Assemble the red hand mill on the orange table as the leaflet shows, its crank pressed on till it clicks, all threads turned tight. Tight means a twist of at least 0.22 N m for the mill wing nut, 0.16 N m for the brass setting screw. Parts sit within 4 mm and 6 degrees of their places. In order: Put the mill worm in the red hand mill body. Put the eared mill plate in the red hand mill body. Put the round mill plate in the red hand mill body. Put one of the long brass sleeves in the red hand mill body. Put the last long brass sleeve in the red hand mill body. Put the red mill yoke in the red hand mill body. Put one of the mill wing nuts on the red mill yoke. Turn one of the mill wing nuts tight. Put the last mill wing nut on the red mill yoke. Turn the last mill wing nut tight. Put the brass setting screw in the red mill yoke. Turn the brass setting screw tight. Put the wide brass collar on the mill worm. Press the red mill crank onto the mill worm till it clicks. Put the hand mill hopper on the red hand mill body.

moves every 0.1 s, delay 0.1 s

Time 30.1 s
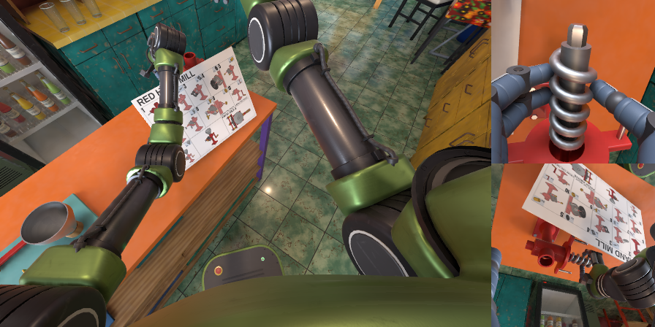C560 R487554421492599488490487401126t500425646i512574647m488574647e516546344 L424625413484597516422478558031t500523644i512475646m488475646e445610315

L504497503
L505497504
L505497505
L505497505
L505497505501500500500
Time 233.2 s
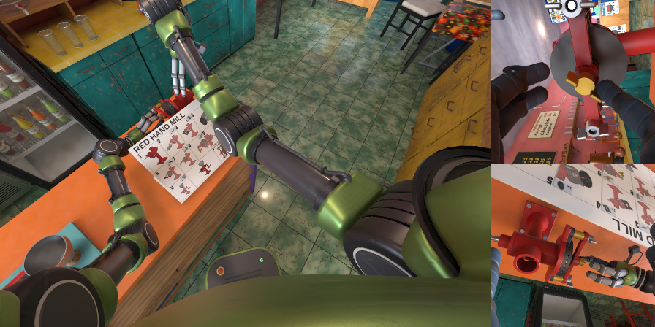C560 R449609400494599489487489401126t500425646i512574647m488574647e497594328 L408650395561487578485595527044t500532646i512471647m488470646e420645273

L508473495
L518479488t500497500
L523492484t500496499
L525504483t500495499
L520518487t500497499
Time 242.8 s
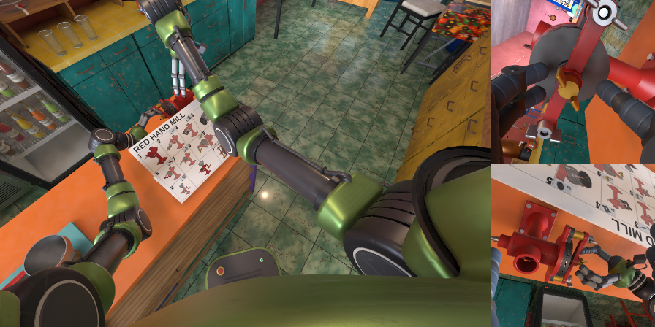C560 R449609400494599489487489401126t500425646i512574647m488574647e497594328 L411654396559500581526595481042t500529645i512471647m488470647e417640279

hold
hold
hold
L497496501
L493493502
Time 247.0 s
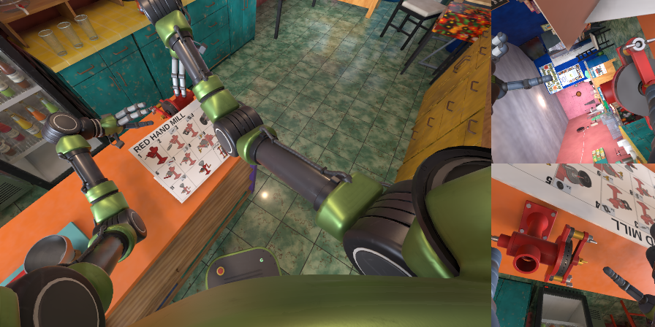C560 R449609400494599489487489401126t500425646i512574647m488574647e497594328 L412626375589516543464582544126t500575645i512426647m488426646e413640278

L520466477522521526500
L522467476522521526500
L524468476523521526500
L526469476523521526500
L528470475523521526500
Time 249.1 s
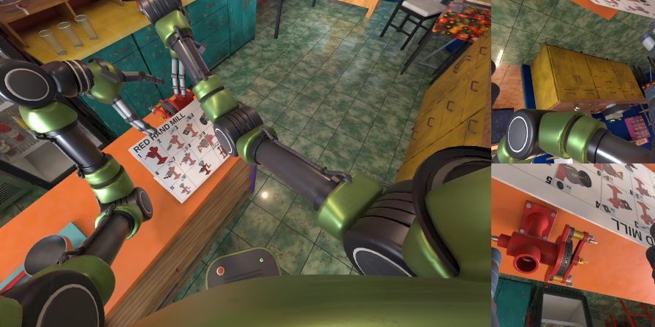C560 R449609400494599489487489401126t500425646i512574647m488574647e496594328 L439592351560578519508470595126t500575645i512426647m488426646e418632291

B500498513
B500498520
B500497526
B500496533
B500495539
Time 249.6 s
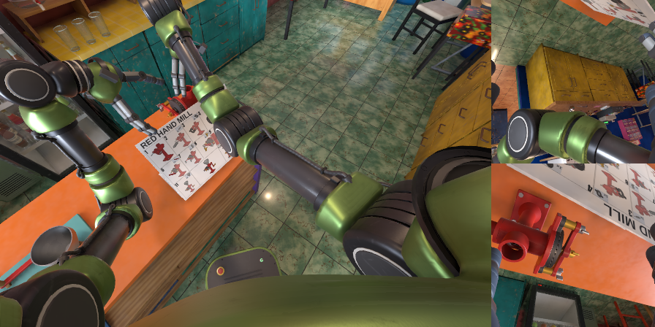C560 R449609400494599489487489401126t500425646i512574647m488574647e495594328 L439592351560578519508471595126t500575645i512426647m488426646e417632290

B499494545
B499494550
B500493556
B500492561
B500492566
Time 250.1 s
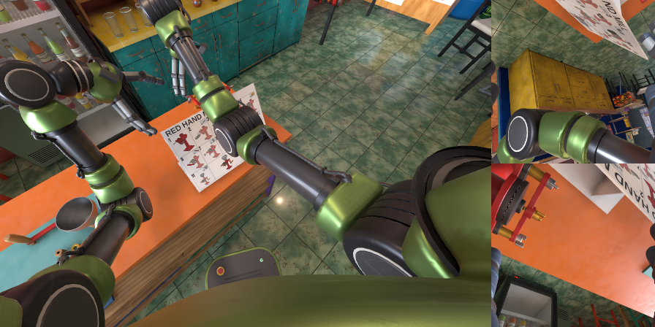C560 R449609400494599489487489401126t500425646i512574647m488574647e495594328 L439592351560578519508471595126t500575645i512426647m488426646e417632289

B500492569
B500491573
B500490576
B500490579
B500490581
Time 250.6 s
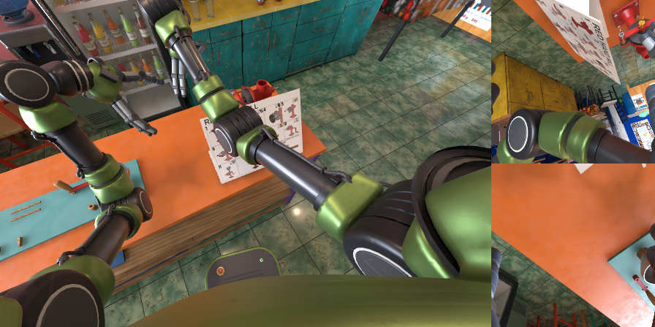C560 R449609400494599489487489401126t500425646i512574647m488574647e494594328 L439592350560578519508471595126t500575645i512426647m488426646e417632289

B500490583
B500490584
B500490584
B500489583
B500489583
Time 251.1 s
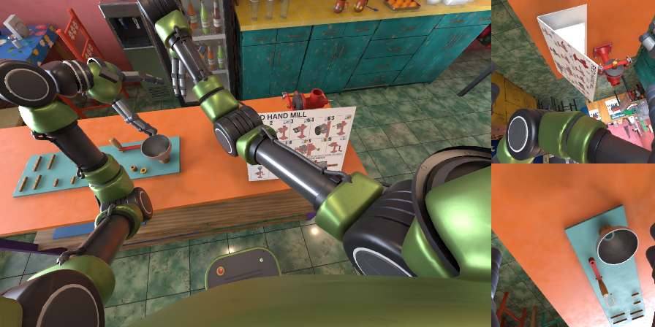C560 R449609400494599489487489401126t500425646i512574647m488574647e494594328 L439592351560578519508471595126t500575645i512426647m488426646e417632289

B500490582
B501490580
B500490578
B500491575
B500491572
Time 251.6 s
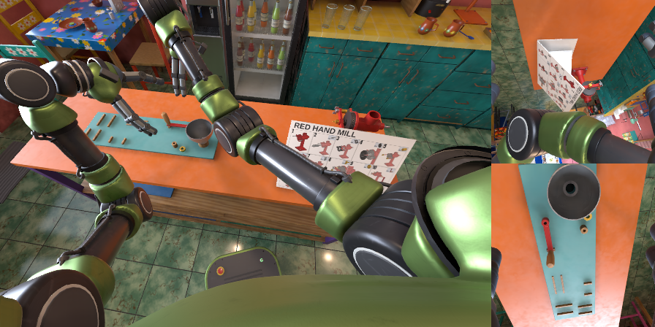C560 R449609400494599489487488402126t500425646i512574647m488574647e494594328 L439592351560578519508471595126t500575645i512426647m488426646e417632289

B500491568
B500492564
B500493558
B500494553
B500494548
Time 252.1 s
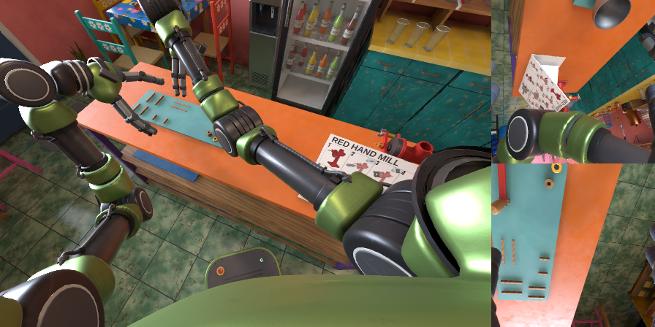C560 R449609400494599489487489401126t500425646i512574647m488574647e495594328 L439592351560578519508471595126t500575645i512426647m488426646e417632290

B500495543
B500495537
B500496530
B500497524
B500498517
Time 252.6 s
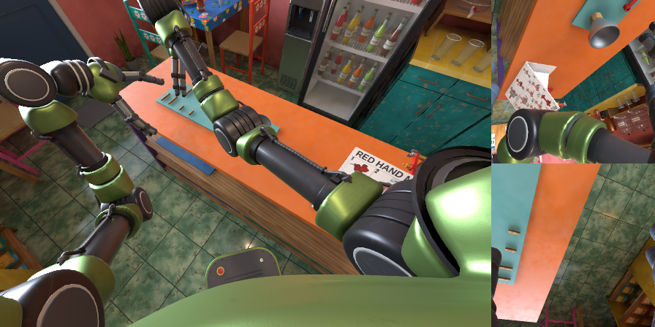C560 R449609400494599489487489401126t500425646i512574647m488574647e496594328 L439592351560578519508471595126t500575645i512426647m488426646e418632291

B500499510
hold
hold
hold
R508512501500504499500t500505500i500495500m500495500
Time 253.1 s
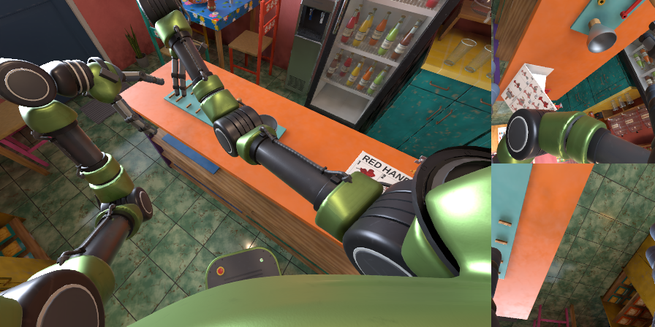C560 R449609400494599489487489401126t500425646i512574647m488574647e497594328 L439592351560578519508471595126t500575645i512426647m488426646e418632291

R515526503499507498500t500512500i500488500m500488500
R524543504499511496500t500511500i500489500m500489500
R530554505499512496500t500511499i500490499m500490499
R530565506501509496500t500511499i500489499m500489499
R529571507503505497500t500511500i500489500m500489500
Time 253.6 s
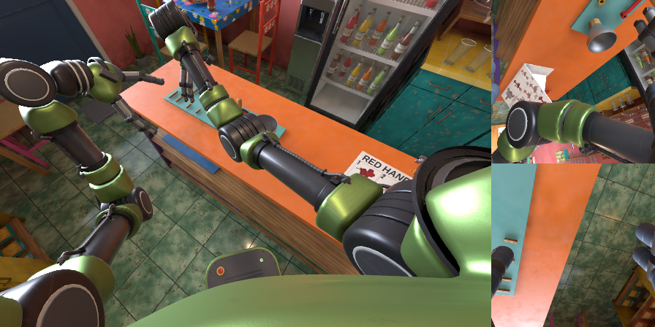C560 R457624402497599489475488404102t500440646i512559647m488559647e502604327 L439592351560578519508471595126t500575645i512426647m488426646e418632291

R528572507505506500500t500512500i500488500m500488500
R531571507506509503500t500513500i500487500m500487500
R539567505505517503500t500512500i500488500m500488500
R547562501503523502500t500512500i500488500m500488500
R555557497502528499500t500512500i500488500m500488500
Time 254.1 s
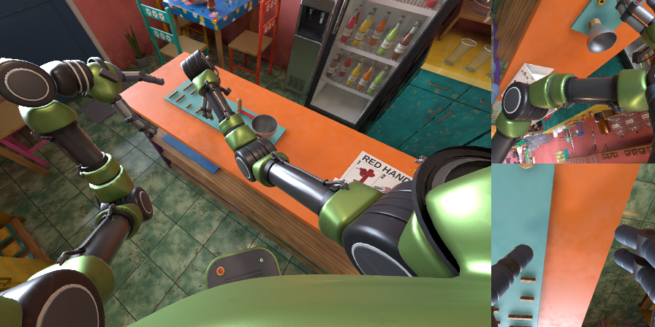C560 R470654405495600495460494408065t500458645i512541647m488541647e512622320 L439592351560578519508471595126t500575645i512426647m488426646e418632291

R557554494501530498500t500512500i500488500m500488500
R555550492501529496500t500501500i500499500m500499500
R549546491501526495500t500513497i500490498m500490498
R536539493502519496500t500504500i500496500m500496500
R524530494501512497500t500504500i500496500m500496500
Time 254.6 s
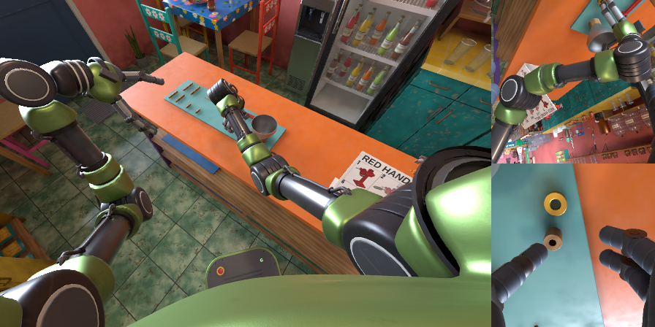C560 R492676403497600499427497432037t500473644i512528646m488528646e521632314 L439592351560578519508471595126t500575645i512426647m488426646e418632291

R513518497501506498500t500512497i500490498m500490498
Rt500528488i500478493m500478493
Rt500497501i500501501m500501501
hold
hold
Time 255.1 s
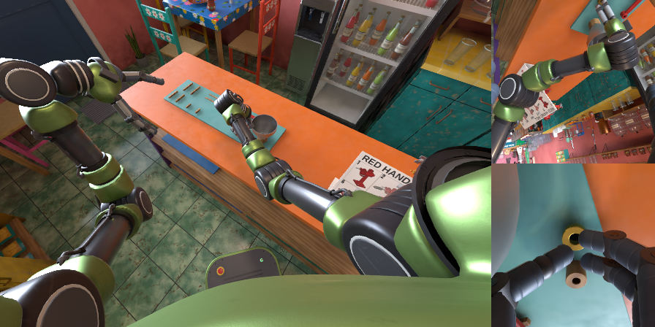C560 R497683402500600500422500438014t500486642i512517644m488517644e523633313 L439592351560578519508471595126t500575645i512426647m488426646e418632291

hold
hold
R500499499
R499499499
hold
hold
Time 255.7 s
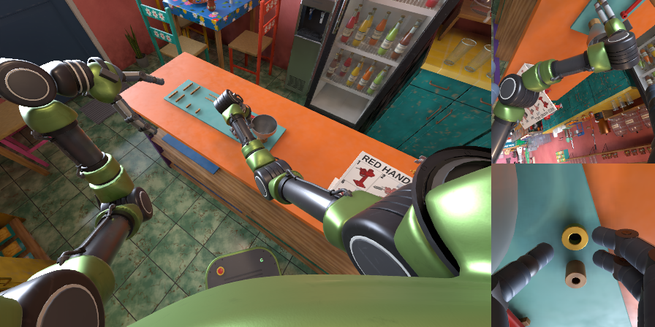C560 R496683402500600500422500438034t500474645i512525647m488525647e522633313 L439592351560578519508471595126t500575645i512426647m488426646e418632291

hold
R501503499500502498500
R501507499500504497500
R501511499500504497500
R501513499
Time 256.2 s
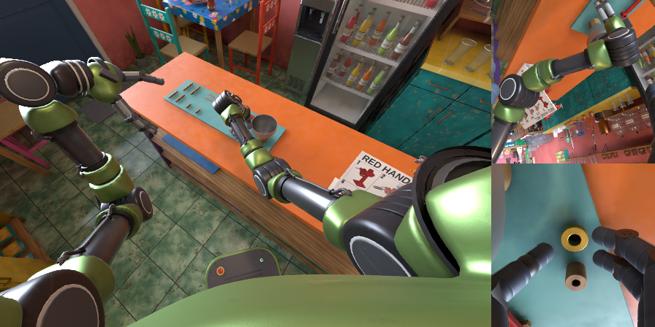C560 R496685402502600500420502440034t500474645i512525647m488525647e521632314 L439592351560578519508471595126t500575645i512426647m488426646e418632291

R501512499500501499500
R501510499
R501506499
hold
hold
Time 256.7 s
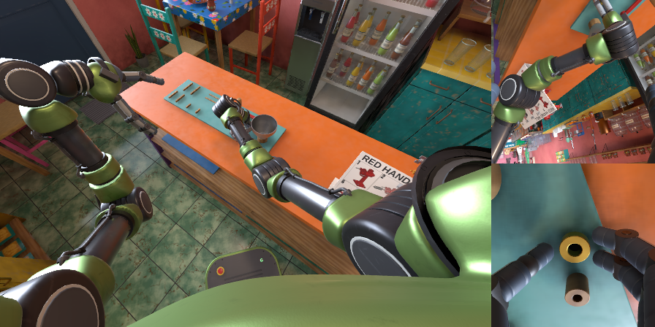C560 R496689402503600500419502441033t500474645i512525647m488525647e521632315 L439592351560578519508471595126t500575645i512426647m488426646e418632291

hold
Rt500505500i500495500m500495500
hold
Rt500505500i500495500m500495500
Rt500505500i500495500m500495500
Rt500505500i500495500m500495500
Rt500505500i500495500m500495500
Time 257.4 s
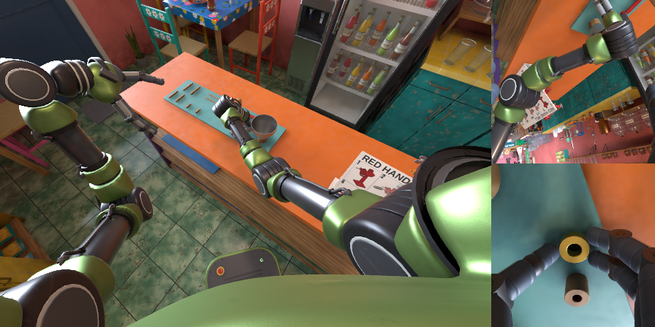C560 R496689402503600500419502441021t500480645i512519647m488519646e521632315 L439592351560578519508471595126t500575645i512426647m488426646e418632291

Rt500501500i500499500m500499500
Rt500506498i500495498m500496499
Rt500511495i500491496m500492497
Rt500514494i500489496m500490496
hold
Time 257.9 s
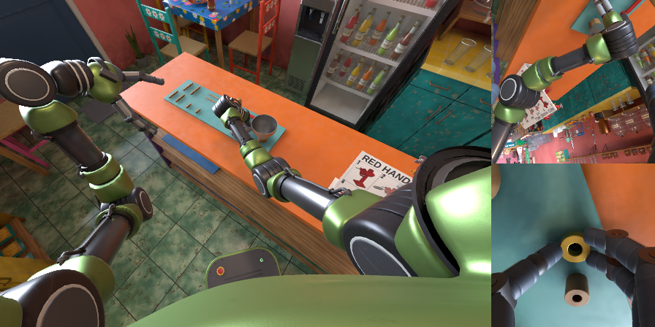C560 R496689402503600500419502441017t500483645i512517646m488518646e521632315 L439592351560578519508471595126t500575645i512426647m488426646e418632291

Ri500489496m500490497
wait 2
R501488501
R502476504
R504460513503500501500
R507450523505500502500
R513443532507501504500
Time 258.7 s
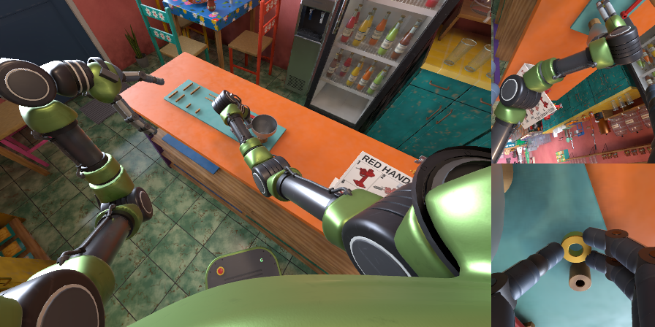C560 R497680404503600501419503441017t500483645i512517646m488517646e521630317 L439592351560578519508471595126t500575645i512426647m488426646e418632291

R519439538508501505500
R526438540508502505500
R531438539508502506500
R539441536506503506500
R545443533505504507500
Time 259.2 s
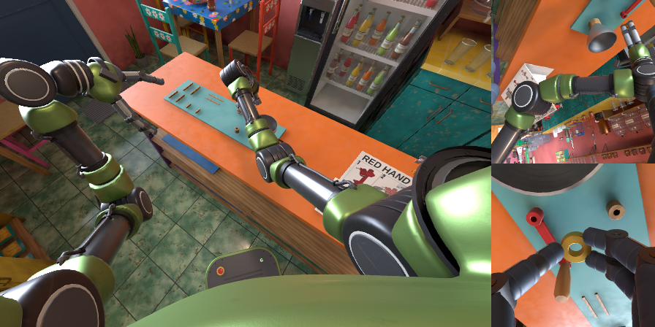C560 R506655421496599512418503443017t500483645i512517646m488517646e525622327 L439592351560578519508471595126t500575645i512426647m488426646e418632291

R554448529503505509500
R561454524501505511500
R568462517498505513500
R574469510495505515500
R578476503494505518500
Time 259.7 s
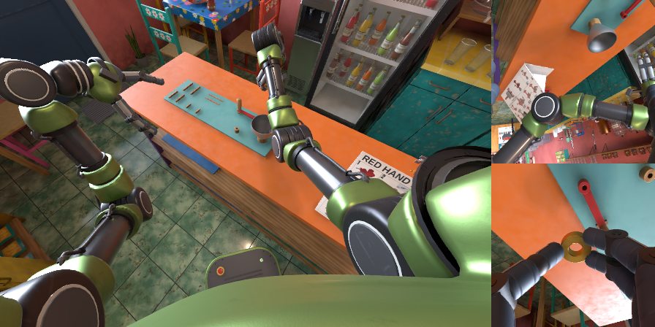C560 R530635432482597515414492449017t500483645i512517646m488517646e540613337 L439592351560578519508471595126t500575645i512426647m488426646e418632291

R580480498493505521500
R579480495495505522500
R578475495498505522500
R574469497503505520500
R571462500507504517500
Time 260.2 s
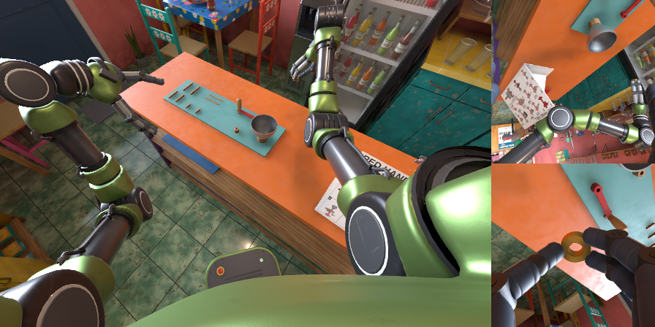C560 R563626431454588510418462457017t500483645i512517646m488517646e565606340 L439592350560578519508471595126t500575645i512426647m488426646e417632291

R566456502511504513500
R562452502512504510500
R555453501512504507500
R547457499511504504500
R536465498509503502500
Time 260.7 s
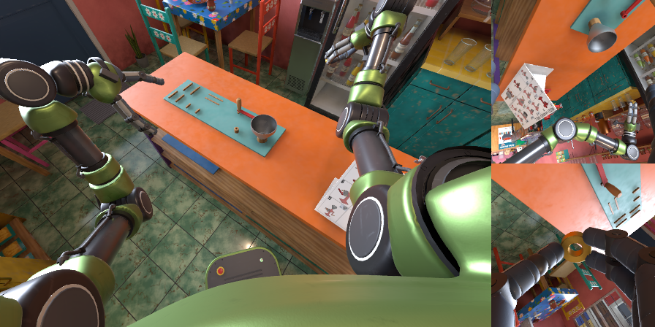C560 R589607433441576526423455455017t500483645i512517646m488517646e583598339 L439592351560578519508471595126t500575645i512426647m488426646e417632291

R525474496506502501500
R514485497504501501500
hold
R501497498
hold
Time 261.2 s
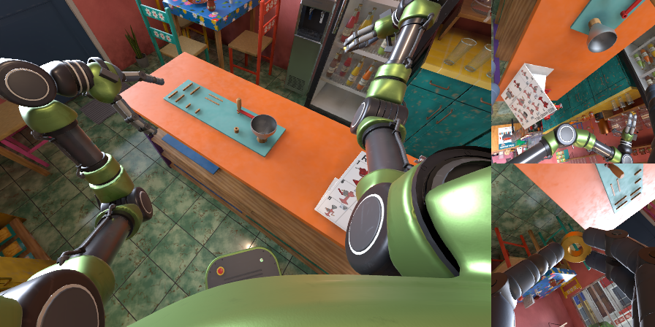C560 R598599432440573533423457453017t500483645i512517646m488517646e587595338 L439592351560578519508471595126t500575645i512426647m488426646e417632291

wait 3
R498499498
R497499498t500512496i500488496m500489496
hold
R498498498
hold
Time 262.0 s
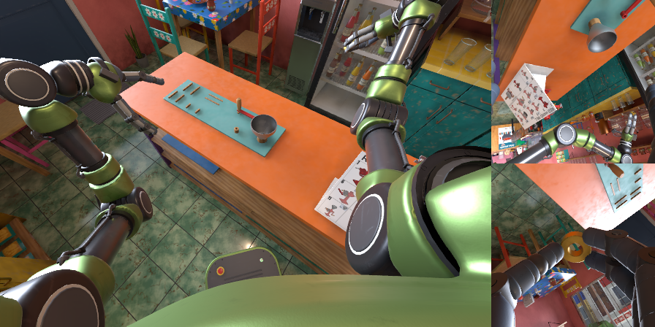C560 R598599432440573533422457453016t500483645i512516646m488517646e587596338 L439592351560578519508471595126t500575645i512426647m488426646e417632291

hold
B498498500
B491493501
B482485501
B473477501
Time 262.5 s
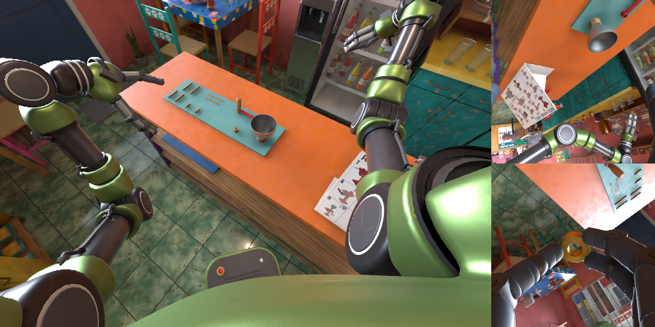C560 R598599432440573533422458454016t500483645i512516646m488517646e590596335 L439592350560578519508471595126t500575645i512426647m488426646e420632289

B465470501
B458464502
B454460502
B452459502
B452459501
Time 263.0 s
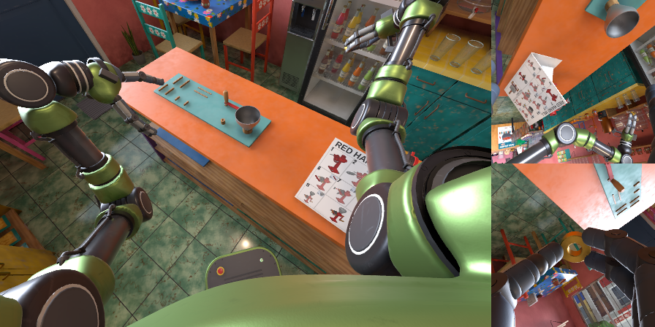C560 R598599432440573533422457453016t500483645i512516646m488517646e590596336 L439592350560578519508470595126t500575645i512426647m488426646e420632289

B453460501
B457462502
B462467502
B468472501
B475479500
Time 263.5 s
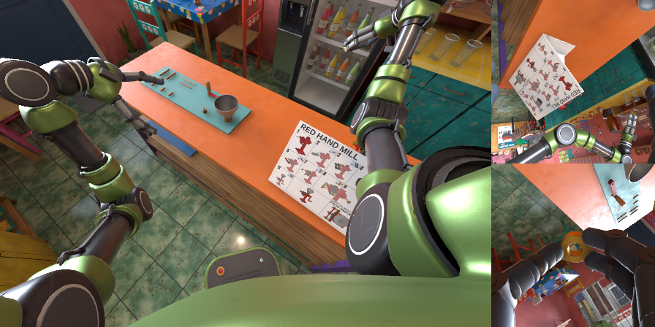C559 R597599433440573533423457453016t500483645i512516646m488517646e587596338 L438591351559578519508470595126t500575645i512426647m488426646e418632291

B484487501
hold
hold
hold
hold
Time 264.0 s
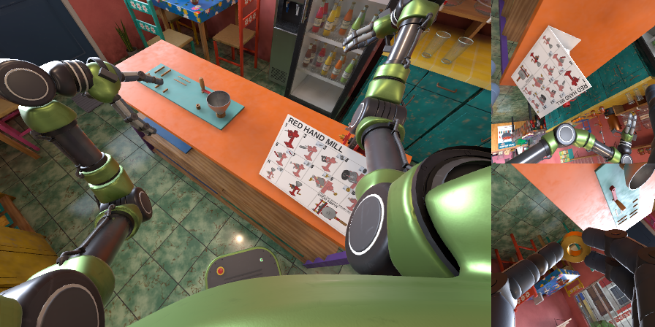C560 R597599433440573533422457453016t500483645i512516646m488517646e586596339 L438592351560578519507471595126t500575645i512426647m488426646e417632291

R503498496500500500500
R504498495
hold
hold
hold
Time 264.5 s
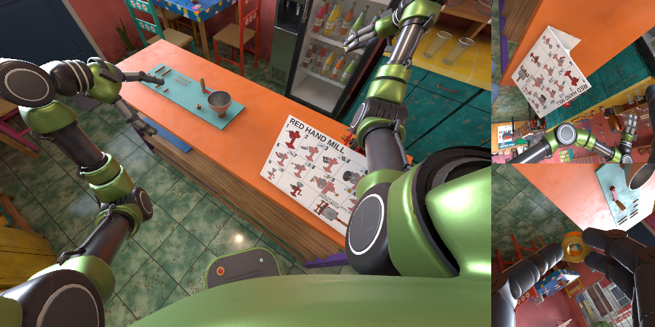C560 R598599432440573533422457453016t500483645i512516646m488517646e586596338 L439592351559578519508470595126t500575645i512426647m488426646e417632292

hold
hold
hold
hold
R509506491499500502500
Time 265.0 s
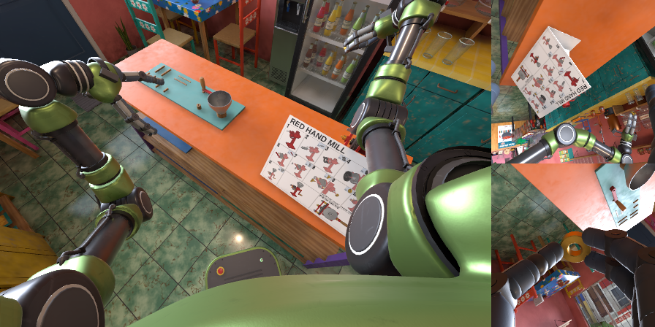C560 R598599432440573533422457453016t500483645i512516646m488517646e587596338 L439592351560578519508471595126t500575645i512426647m488426646e417632291

R520514484498500505500
R536521472497499510500
R548522463496497513500
R557519454497496516500
R560514448497496517500
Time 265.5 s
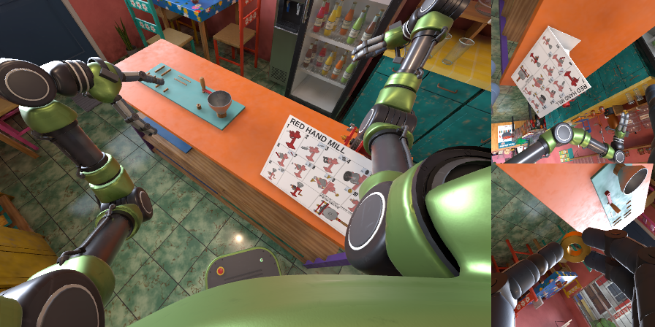C560 R610606423432567529429447454016t500483645i512516646m488517646e598598331 L439592351560578519508471595126t500575645i512426647m488426646e417632291

R560510444499495518500
R558506441500495517500
R555504439503496516500
R553505436504497514500
R551508434505498513500
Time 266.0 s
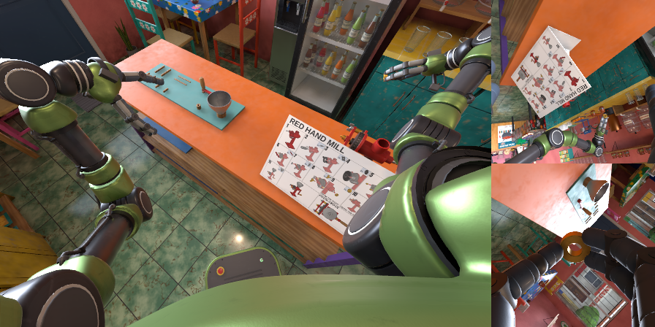C560 R634610399415547524447431450016t500483645i512516646m488517646e614597317 L438592351560578519508471595126t500575645i512426647m488426646e417632291

R548511433506499512500
R544516432507501512500
R539522431508503511500
R534528430509505510500
R528535430509507509500
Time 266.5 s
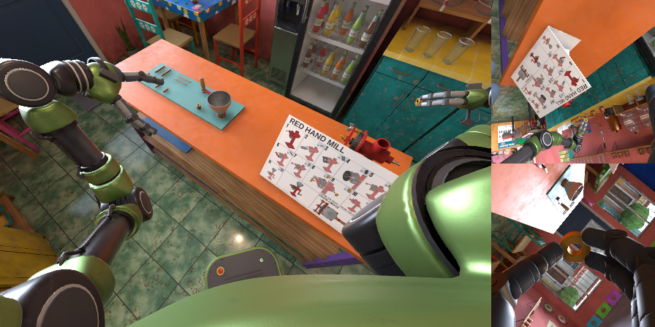C560 R654617371409529529459428443016t500483645i512516646m488517646e624602299 L438592351560578519508471595126t500575645i512426647m488426646e417632291

R520542431508509508500
R512548434507511508500
R501554438507512508500
R490557443506514508500
R477557452505515508500
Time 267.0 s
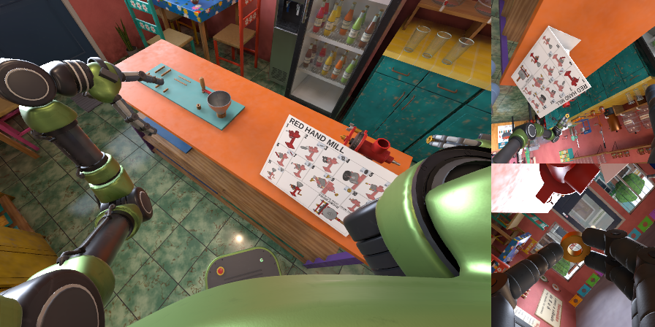C560 R660636344412514545459430441016t500483645i512516646m488517646e619623279 L438592351560578519508471595126t500575645i512426647m488426646e417632292

R468551464504515507500
R465537481503511505500
R469522495502507504500
R479510501
hold
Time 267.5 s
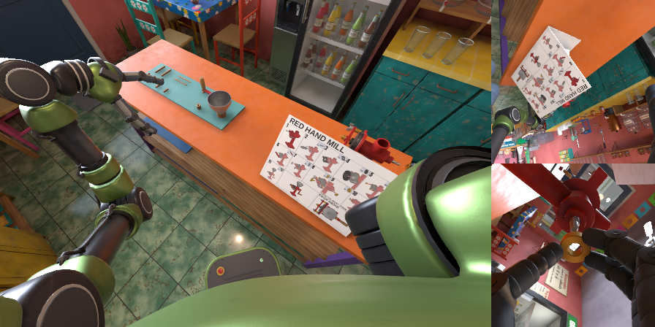C560 R649653334420504560455430445016t500483645i512516646m488517646e601641271 L438592351560578519508471595126t500575645i512426647m488426646e417632292

hold
hold
hold
hold
hold
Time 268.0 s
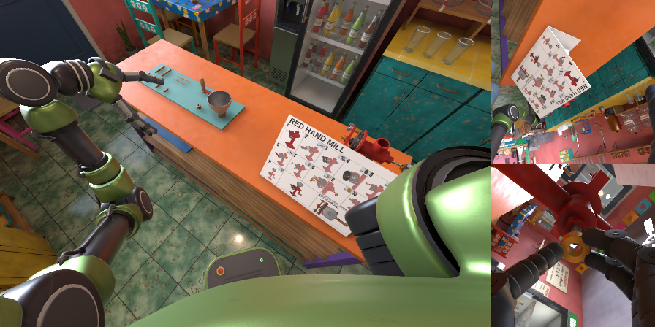C560 R647654334420504560455429445016t500483645i512516646m488517646e600641271 L438592351560578519508471595126t500575645i512426647m488426646e417632292

hold
R500499500
hold
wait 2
R497499500500501499500
R495499501
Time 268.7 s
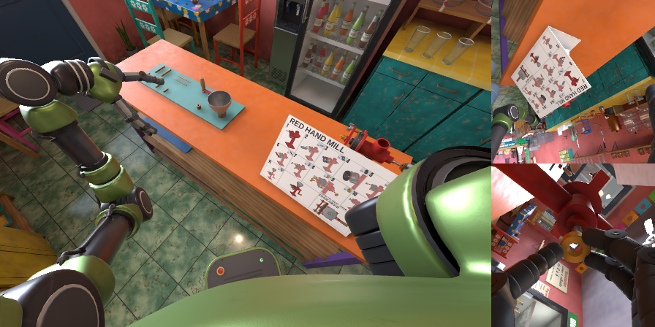C560 R647654334420504560455429445016t500483645i512516646m488517646e600641271 L438592351560578519508471595126t500575645i512426647m488426646e417632292

R494499501
R494498502500501500500
R494499502t500513495i500489496m500491497
R494499502
R496499501
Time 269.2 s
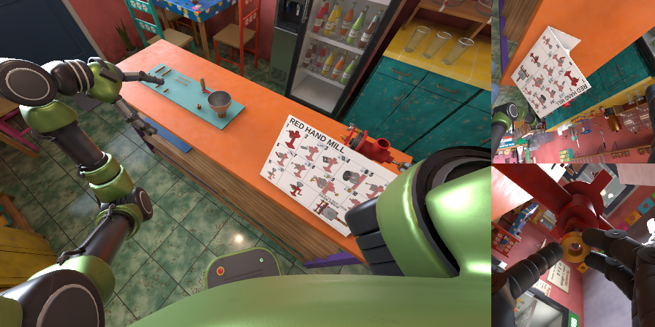C560 R645654336421504561454430446016t500483645i512516646m488517646e597643271 L438592351560578519508471595126t500575645i512426647m488426646e417632292

hold
hold
hold
R492499504
R486499509
R483499511
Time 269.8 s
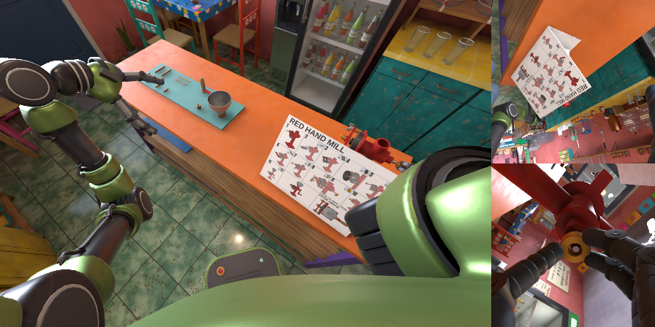C560 R643654338421504561454429446016t500483645i512516646m488517646e595644271 L438592351560578519508471595126t500575645i512426647m488426646e417632292

R486498508
R491499504
R496499501
hold
hold
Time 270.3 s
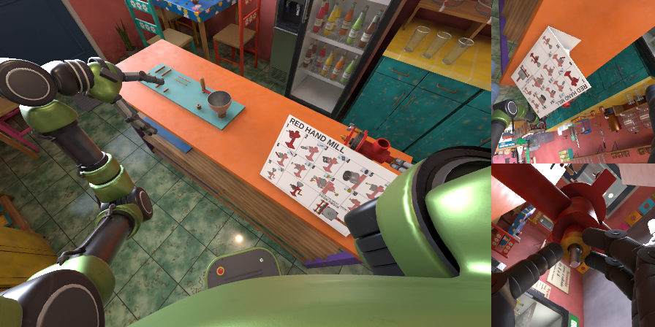C560 R640654340421504561454430446016t500483645i512516646m488517646e593645271 L439592351560578519508471595126t500575645i512426647m488426646e417632292

hold
Rt500510497i500492497m500493498
Rt500503499i500497499m500498499
Rt500499500i500501500m500501500
Rt500498500i500502500m500502500
Rt500497500i500503500m500503500
Rt500496500i500504500m500504500
Rt500491500i500509500m500509500
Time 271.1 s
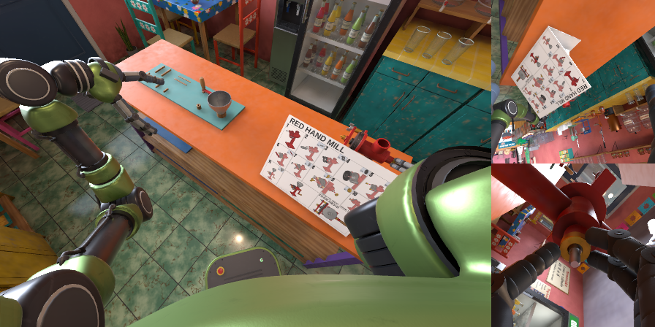C560 R640654340421504561454430446024t500479645i512520647m488520646e593645271 L438592351560578519508471595126t500575645i512426647m488426646e417632292

Rt500493500m500507500
hold
Ri500502500
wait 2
R510497494500500501500
R522493490499501504500
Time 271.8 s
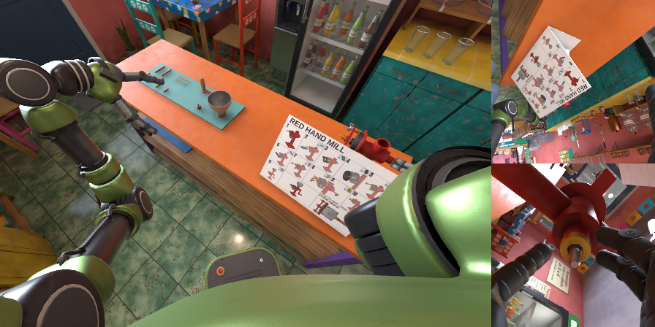C560 R640654340421504561454429446038t500472645i512527647m488527646e594645271 L439592351560578519508471595126t500575645i512426647m488426646e417632292

R538483493497502511500
R548471502495504519500
R552459515491505526500
R549452527487506530500
R540449540483505532500
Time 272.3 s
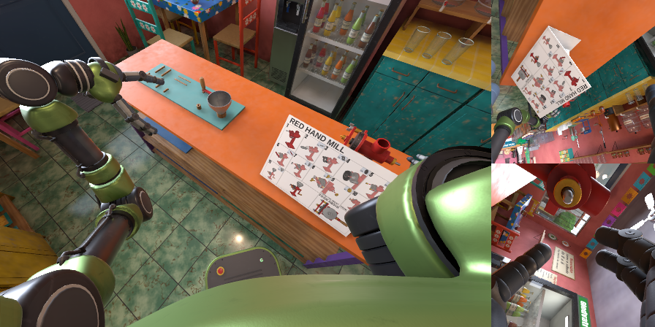C560 R657644341425490565470417453038t500472645i512527647m488527646e613630275 L438592351560578519508471595126t500575645i512426647m488426646e417632292

R530450549479504531500
R516454558476503530500
R504460565473503527500
R491469571471503524500
R482477574469503520500
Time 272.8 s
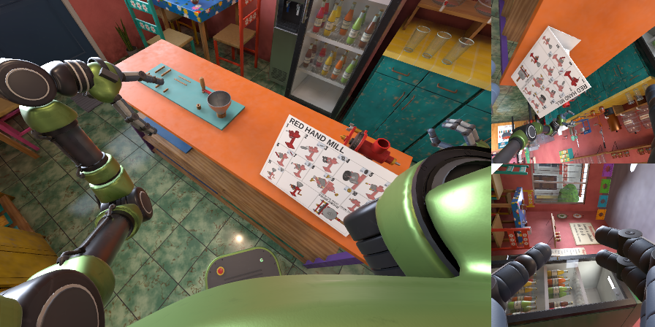C560 R667624365436481574510402484038t500472645i512527647m488527646e625609290 L438592351560578519508471595126t500575645i512426647m488426646e417632292

R472486573469503517500
R464492572469504514500
R458498569470505511500
R453502566471505508500
R449505563472506506500
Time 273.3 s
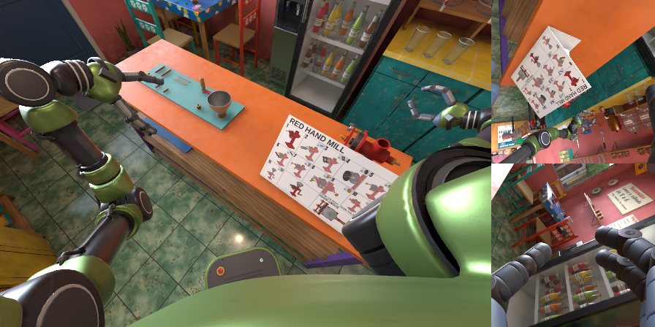C560 R655621396442503581533409526038t500472645i512527647m488527646e620599308 L438592351560578519508471595126t500575645i512426647m488426646e417632291

R445508560472507504500
R442510556473508503500
R439511553473509502500
R436512549474510501500
R433513546475512500500
